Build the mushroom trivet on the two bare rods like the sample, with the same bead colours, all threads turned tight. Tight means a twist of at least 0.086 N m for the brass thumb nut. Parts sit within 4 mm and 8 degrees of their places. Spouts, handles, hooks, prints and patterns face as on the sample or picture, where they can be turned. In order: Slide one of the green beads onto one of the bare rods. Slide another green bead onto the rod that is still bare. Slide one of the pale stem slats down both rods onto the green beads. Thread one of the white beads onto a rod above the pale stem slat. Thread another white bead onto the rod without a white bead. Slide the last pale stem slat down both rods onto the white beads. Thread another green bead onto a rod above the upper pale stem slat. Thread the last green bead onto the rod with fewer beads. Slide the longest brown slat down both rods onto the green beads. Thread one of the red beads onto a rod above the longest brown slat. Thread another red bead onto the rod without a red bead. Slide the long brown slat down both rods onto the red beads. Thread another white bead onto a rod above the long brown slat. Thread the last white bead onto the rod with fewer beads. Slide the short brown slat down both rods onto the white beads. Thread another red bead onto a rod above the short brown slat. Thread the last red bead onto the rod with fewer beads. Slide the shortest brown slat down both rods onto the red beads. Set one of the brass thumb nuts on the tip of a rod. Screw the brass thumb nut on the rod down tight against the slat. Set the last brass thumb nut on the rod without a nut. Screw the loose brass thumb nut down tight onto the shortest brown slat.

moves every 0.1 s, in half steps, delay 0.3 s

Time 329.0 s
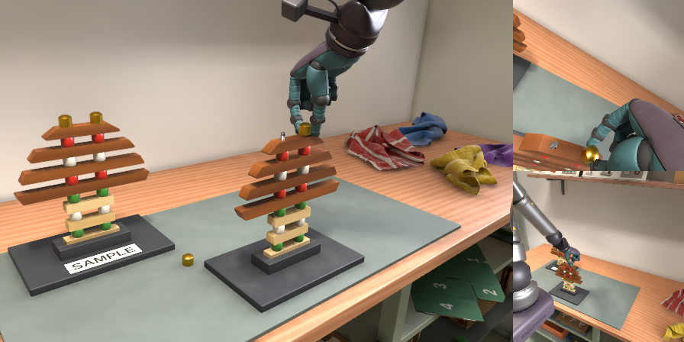C520 R523539410500600500459500591000t509537624i522557625m506545572r490541564l478540559e560417338

Rt503493501i498507501
Rt504490501i498510501
R502502498t502490501i499510501
Rt497494501i505505501
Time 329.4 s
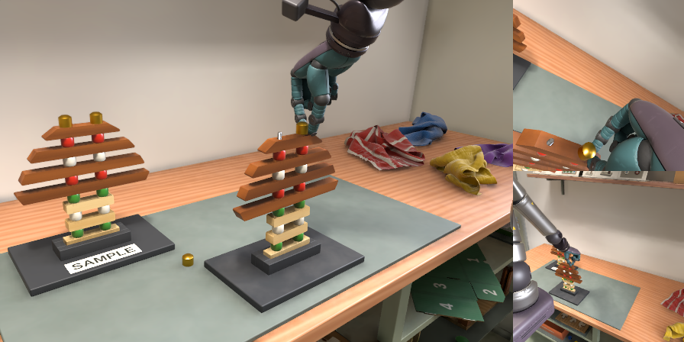C520 R523539410500600500459500591000t513537623i517556624m506545572r490541564l478540559e560417338

Rt491499501i510499500
Rt488503501i513495500
Rt491506501i509493500
Rt497507500i503493500
